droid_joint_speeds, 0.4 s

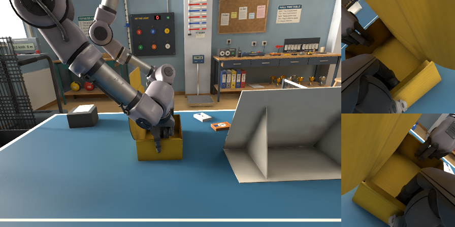R joints -44 4 86 -129 44 69, 46 -119 48, -3 -9 -100, 24 96 -10, 3, tips 15 34 122, 21 52 124, 5 52 124, -12 43 56, -28 39 51. L joints -31 0 86 -152 68 56, 105 102 45, 6 15 -99, 33 93 16, 3, tips 15 -37 123, 21 -55 124, 5 -54 122, -12 -43 56, -28 -40 50. Torso joints 679. Base. Camera -50 -731 401, 21 91 -35, 97 -24 -4

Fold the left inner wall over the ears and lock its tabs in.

[0.02, 0.06, -0.20, 0.67, 0.08, -0.55, 1.00, 0.000, 0.000, 0.000, 0.000, 0.000, 0.000, 0.000, 0.000, 0.000, 0.000, 0.000, 0.000, 0.000, 0.000, 0.000, 0.00, 0.00, 0.00, 0.00, 0.00, 0.00, 0.99, 0.000, 0.000, 0.000, 0.000, 0.000, 0.000, 0.000, 0.000, 0.000, 0.000, 0.000, 0.000, 0.000, 0.000, 0.000, 0.000, 0.000, 0.000, 0.000]
